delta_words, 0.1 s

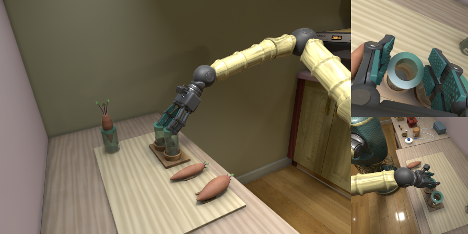R -51 368 785, -64 67 -39, -52 0 85, 55. Camera 532, -3 39 92, 100 7 0

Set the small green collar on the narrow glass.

R down 11 away 1 tipaway 0 close 6
